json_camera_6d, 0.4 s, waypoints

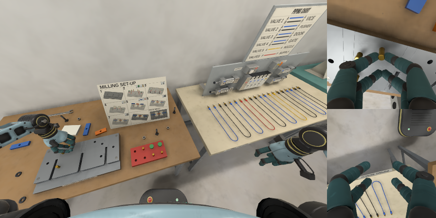R 450 219 477, 0 64 76, -100 0 0, 40, tips 19 -28 131, 19 28 131, -19 28 131, -19 -28 131. L -521 215 604, 7 73 68, 86 -39 33, 7, tips 19 11 131, 19 -12 131, -19 -5 129, -19 7 128. Base. Head 0 50. Camera 668, 0 -65 -76
{"right": {"position": [0.450, 0.219, 0.477], "rotation": [0.003, 0.765, -0.644, -1.000, 0.000, -0.004], "gripper": 0.040, "thumb": [0.019, -0.028, 0.131], "index": [0.019, 0.028, 0.131], "middle": [-0.019, 0.028, 0.131], "ring": [-0.019, -0.028, 0.131]}, "left": {"position": [-0.521, 0.215, 0.604], "rotation": [-0.504, -0.563, 0.654, 0.861, -0.387, 0.330], "gripper": 0.007, "thumb": [0.019, 0.011, 0.131], "index": [0.019, -0.012, 0.131], "middle": [-0.019, -0.005, 0.129], "ring": [-0.019, 0.007, 0.128]}, "base": [0.000, 0.000, 0.000], "head": [-0.001, 0.868]}

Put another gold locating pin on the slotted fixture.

{"right": {"position": [0.450, 0.219, 0.477], "rotation": [0.003, 0.765, -0.644, -1.000, 0.000, -0.004], "gripper": 0.040, "thumb": [0.019, -0.028, 0.131], "index": [0.019, 0.028, 0.131], "middle": [-0.019, 0.028, 0.131], "ring": [-0.019, -0.028, 0.131]}, "left": {"position": [-0.520, 0.223, 0.614], "rotation": [-0.504, -0.564, 0.654, 0.861, -0.387, 0.330], "gripper": 0.000, "thumb": [0.019, 0.003, 0.127], "index": [0.019, 0.000, 0.125], "middle": [-0.019, 0.000, 0.126], "ring": [-0.019, 0.002, 0.125]}, "base": [0.000, 0.000, 0.000], "head": [0.000, 0.868]}
